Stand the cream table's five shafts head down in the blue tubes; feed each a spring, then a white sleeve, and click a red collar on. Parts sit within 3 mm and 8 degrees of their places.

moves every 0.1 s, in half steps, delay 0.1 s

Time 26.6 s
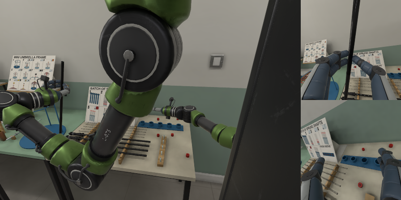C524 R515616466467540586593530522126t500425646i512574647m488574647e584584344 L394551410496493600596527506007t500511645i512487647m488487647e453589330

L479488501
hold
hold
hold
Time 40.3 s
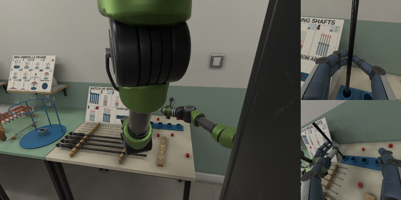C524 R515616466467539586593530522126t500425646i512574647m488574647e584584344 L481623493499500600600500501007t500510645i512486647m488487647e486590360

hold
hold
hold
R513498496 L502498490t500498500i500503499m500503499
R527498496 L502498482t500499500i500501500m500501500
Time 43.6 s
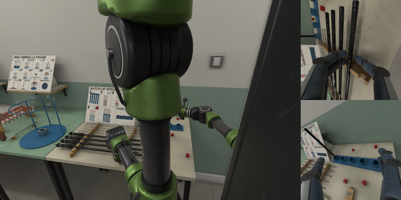C524 R535616464467539586593530522126t500425646i512574647m488574647e593590338 L464655409512571570488571430020t500519646i512482647m488482646e503602308

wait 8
L500498500
hold
hold
hold
hold
hold
hold
Lt500496501i500504500m500504500
hold
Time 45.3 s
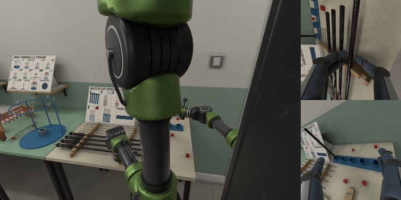C524 R535616464467539586593530522126t500425646i512574647m488574647e593590338 L464655409512571570488571430019t500519646i512482647m488482646e503602308

Lt500495500i500504500m500504500
Lt500494499i500505499m500504499
Lt500493498i500505499m500505499
Lt500493498i500505498m500505499
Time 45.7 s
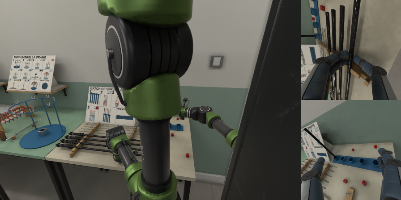C524 R535616464467539586593530522126t500425646i512574647m488574647e593590338 L464655409512571570488571430009t500513646i512487647m488487646e503602308

Lt500493498i500506498
Lt500493498m500505499
Lt500492498
Lt500492497
Lt500491496
hold
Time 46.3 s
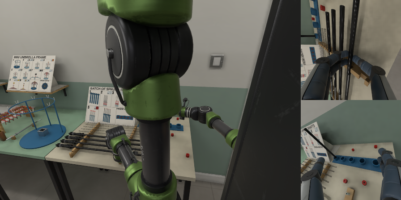C524 R535616464467539586593530522126t500425646i512574647m488574647e593590338 L464655409512571570488571430007t500511646i512487647m488487647e503602308

hold
L503488497504500496500
L501478496510500490500
L503462494520498483500
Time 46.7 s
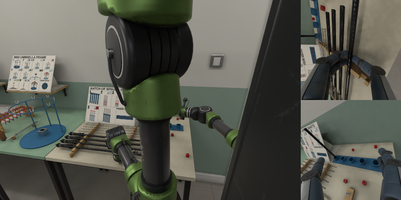C524 R535616465467539586593530522126t500425646i512574647m488574647e593590338 L464654409513570571489572431007t500510645i512487647m488487647e504602308

L503448494530498476500
L500436494536496474500
L499430493539496471500
L496424496539494471500
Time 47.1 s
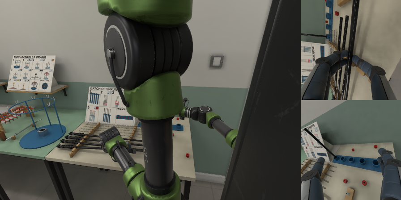C524 R535616464467539586593530522126t500425646i512574647m488574647e593590338 L465646409520556581500582443007t500510645i512487647m488486647e507601305

L493420496539494468500
L489414497539492468500
L484408498536490468500
L480402500534488467500
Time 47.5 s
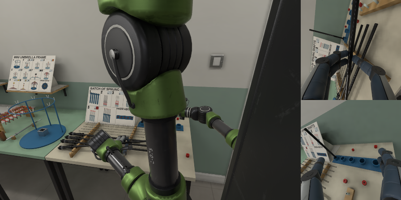C524 R535616464467539586593530522126t500425646i512574647m488574647e593590338 L463632409524533591518591462007t500510645i512487647m488486647e510601306

L476400501534488467500
L472396502533486465500
L467394504532486464500
L460390505529484464500
